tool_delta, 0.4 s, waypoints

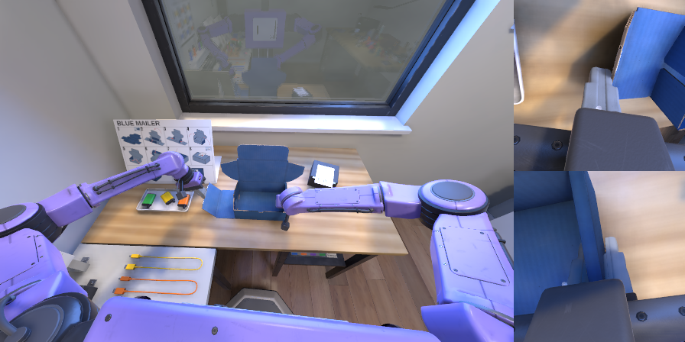R 123 657 376, 3 88 48, 100 0 -5, 14. L -223 624 394, 33 94 -1, 94 -33 -4, 0. Base. Head 5 50. Camera 684, 0 76 65, 100 0 0

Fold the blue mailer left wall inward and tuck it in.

R498500506499502500498 L502561483468500500500 B500500500 E500501
